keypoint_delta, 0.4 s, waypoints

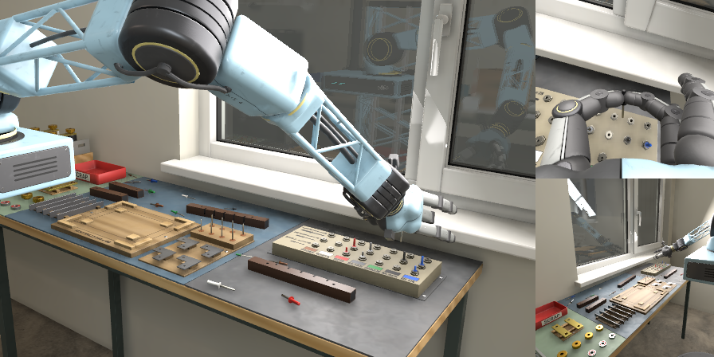R 302 407 1124, 39 49 78, 91 -10 -40, 0, tips 0 -14 158, 30 95 176, 0 8 161, -30 95 176. Camera 509, 1 27 96, 100 -2 0

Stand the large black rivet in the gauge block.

R522515507525493493528497481t500505497m500492496r500500500
